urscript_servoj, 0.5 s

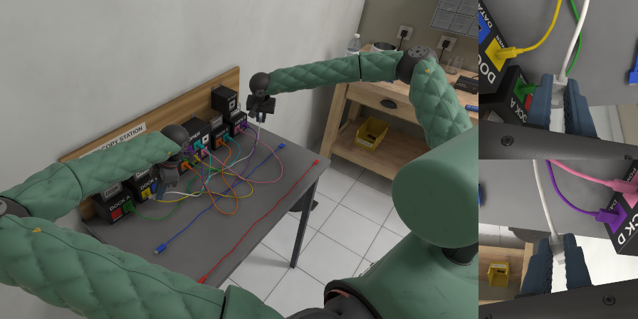R joints 109 34 -120 88 -94 73 -83, 931 -238 104, 25 -24 -94, 68 74 0, 14. L joints 109 47 -116 112 -94 91 -32, 732 281 100, 3 34 -94, -100 9 0, 14. Torso joints 590. Camera -11 442 875, 64 -40 -65, -50 -86 3
servoj([1.9003, 0.5913, -2.0984, 1.5377, -1.6475, 1.2717, -1.4566]) # right
rq_move(223) # right
servoj([1.9007, 0.8136, -2.0221, 1.9507, -1.6352, 1.5913, -0.5630]) # left
rq_move(223) # left
set_torso([0.590])

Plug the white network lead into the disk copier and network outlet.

servoj([1.9412, 0.6246, -2.0662, 1.6011, -1.6301, 1.2002, -1.7867]) # right
rq_move(255) # right
servoj([1.8981, 0.6467, -1.9807, 1.8875, -1.6542, 1.5232, -0.8230]) # left
rq_move(255) # left
set_torso([0.588])
